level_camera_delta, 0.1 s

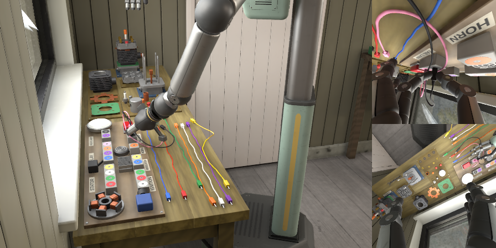R -189 231 1641, 0 100 0, -24 0 -97, 126, tips 0 -75 145, 23 74 147, 0 74 147, -23 74 147. L -197 628 1281, -56 65 52, -64 6 -77, 5, tips 0 13 143, 23 -80 144, 0 -10 146, -23 -81 144. Base. Camera 686, 0 43 90, 100 1 0

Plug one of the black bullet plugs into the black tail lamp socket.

R501500500 L501500499500500500503t500504501i500482489m500496500r500480488 B500500500
